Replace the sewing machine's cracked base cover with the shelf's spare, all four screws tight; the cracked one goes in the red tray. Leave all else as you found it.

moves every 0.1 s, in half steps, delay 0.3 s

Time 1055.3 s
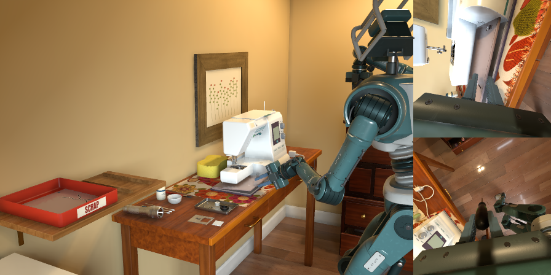C512 R672562742500600500573500432025e738540726 L550645694428553545545585471020e600619594

L500502500491494487500
L502502500
L502504500
L502504500
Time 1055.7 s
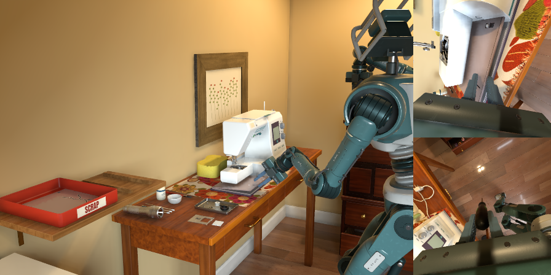C512 R672562742500600500573500432025e738540726 L550646694435568535559574468020e599616601

L502504500
hold
L502502500
hold
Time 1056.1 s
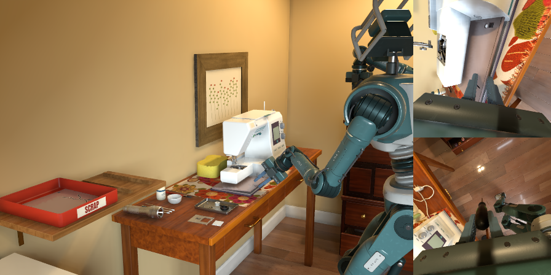C512 R672562742500600500573500432025e738540726 L550646694435568535560573468020e599616601

L502502500
hold
L502502500
hold
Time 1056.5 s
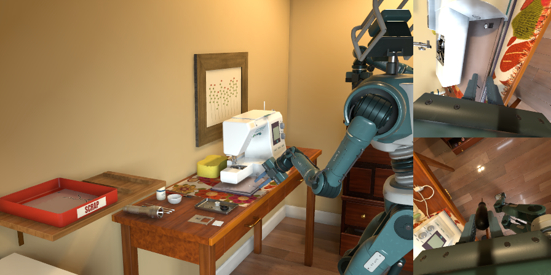C512 R672562742500600500573500432025e738540726 L551647694435568535559574468020e600617601

L502502500
L504502498
L504504498
L504504498
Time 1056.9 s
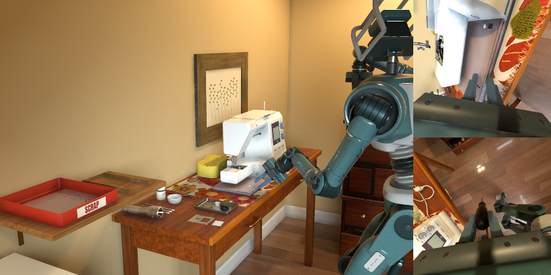C512 R672562742500600500573500432025e738540726 L551647694435568535559574468020e600617601

L506502497
L508502497
hold
L502500498
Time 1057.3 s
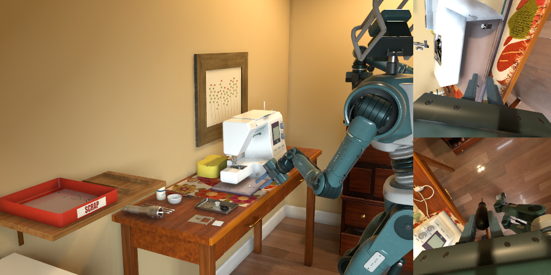C512 R672562742500600500573500432025e738540726 L552648693435568535559574468020e600617601

hold
L500500500
L500500500500500498503
L504494496
L507486491502500500504
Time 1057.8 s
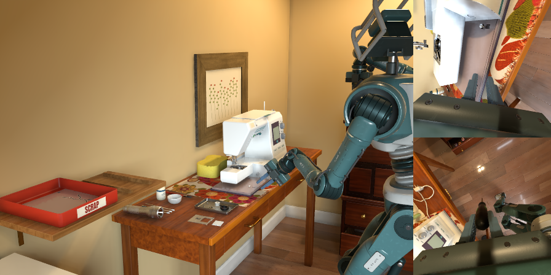C512 R672562742500600500573500432025e738540726 L553648693435568535559574468020e601617600

L507478489503500506500
L503472494505500510500
L498466498507500513500
L494464503510500517500
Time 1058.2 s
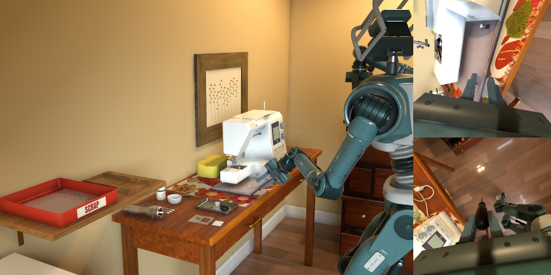C512 R672562742500600500573500432025e738540726 L554646692435568535560574468024e601618598

L494474503507500513500
L496486502503500508500
L498494500
hold
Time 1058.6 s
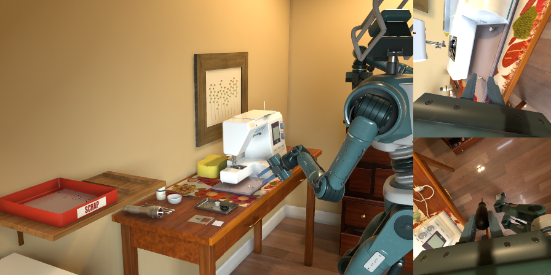C512 R672562742500600500573500432025e738540726 L553639692429558539551581472024e601619596

hold
L500500500
hold
hold
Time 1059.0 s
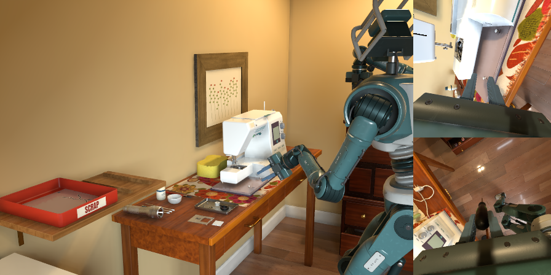C512 R672562742500600500573500432025e738540726 L553638692427557539550582473024e601619596

Le478494496
L500500502502500500500e445482495
L500500502e425468495
Le424460499
Le428454503
Le430450508
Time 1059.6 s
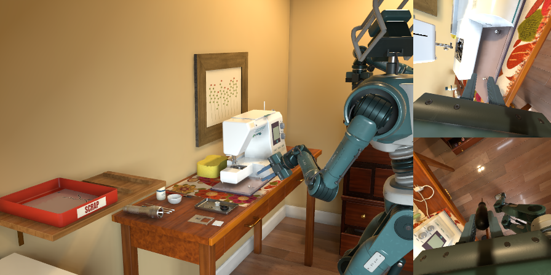C512 R672562742500600500573500432025e737540726 L553638692427556540549583474024e591615596

L502500500e437446512
Le443442515
Le448438521
Le452434524
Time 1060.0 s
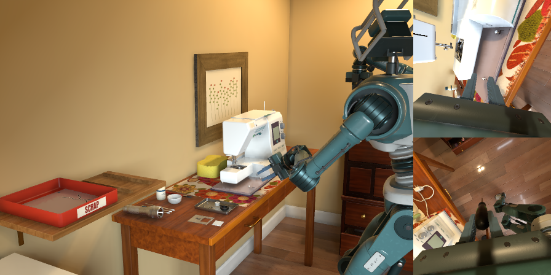C512 R672562742500600500573500432025e738540726 L553638692427556539549583474024e576604597

Le460432528
L502500502e467430531
Le473428535
L500500500498502498500e479428536
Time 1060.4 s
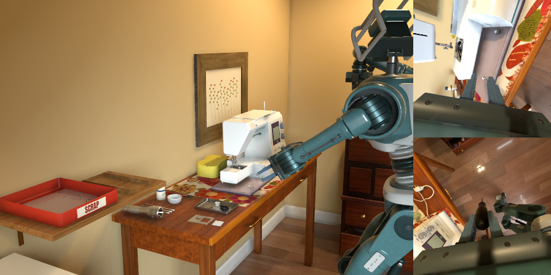C512 R672562742500600500573500432025e738540726 L553638692427556539549583474024e568594601

L499482472495502492500e470432503
L498458432490500483500e453440452
L496442410488500477500e449444422
L498438408486500477500e456446416
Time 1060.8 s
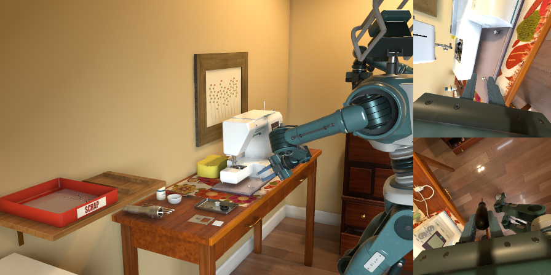C512 R672562742500600500573500432025e737540726 L553637691428556540550583473024e562579608

L498442412486500477500e466450417
L497450418488500477500e474452418
L495456424492492479500
L493460428498478482500
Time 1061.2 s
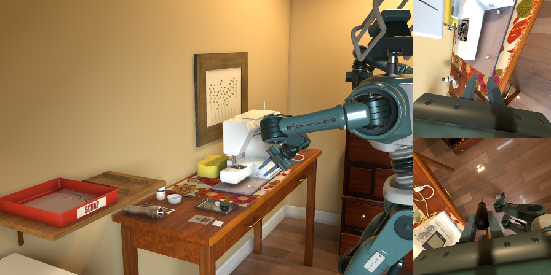C512 R672562742500600500573500432025e738540726 L553624670439572533564569466024e550563589

L492466432503470484500
L492470438505468484500
L493474440505466484500
L493478442503466486500
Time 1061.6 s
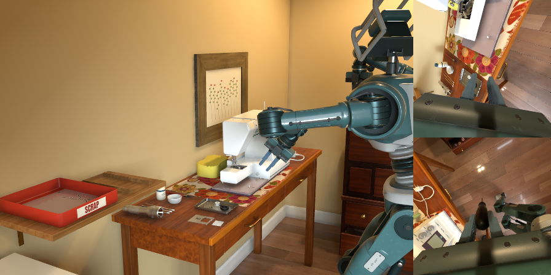C512 R672562742500600500573500432025e738540726 L552616656446580525575559472024e548558578

L493478444503468486500
L493478444505468484500e504478451
L493478442505466484500e506474451
L493478444505466484500e510484453
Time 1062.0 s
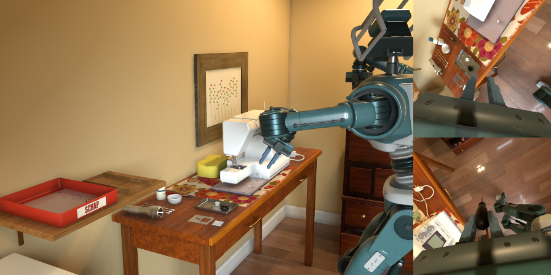C512 R672562742500600500573500432025e738540726 L550610641452587514587549497024e548556565

Re500498500 L493480446505466484500e512488453
L495482444503468484500
L495478446503468486500
L493478446505466486500
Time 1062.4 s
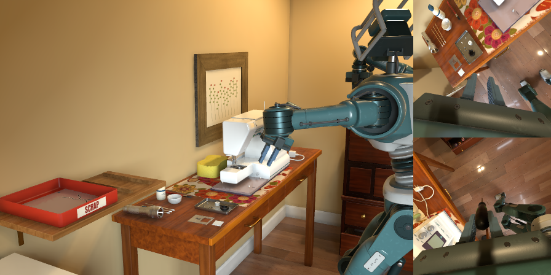C512 R672562742500600500573500432025e738540726 L549605629461592506590537522024e550551554

L493478444505466484500
L495478446505466484500
L495478446505468484500
L495478446503468484500
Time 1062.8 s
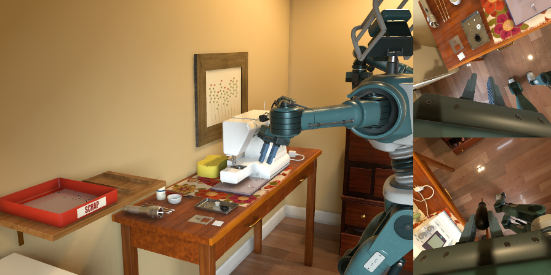C512 R672562742500600500573500432025e737540726 L548601617471596501586526545024e554550542

L495478446503466486500
L495478448505466486500
L495478448505468484500
L495478446505468484500
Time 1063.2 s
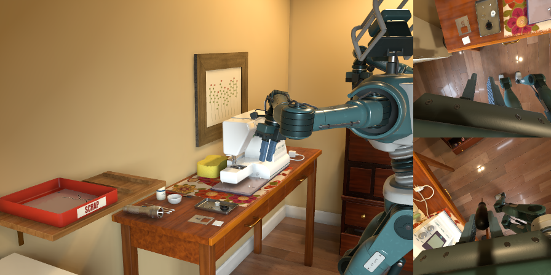C512 R672562742500600500573500432025e737540726 L547596605482598498574514566024e560548532

L495478446505466484500
L495478448503468484500
L497484464501478490500
L499494486502490496500
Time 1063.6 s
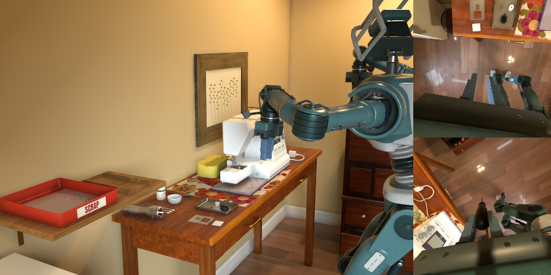C512 R672562742500600500573500432025e737540726 L546591594495600500556503583024e567547522

hold
hold
R500498500 L500498500
R500486500e500488500 L500488500e498484502
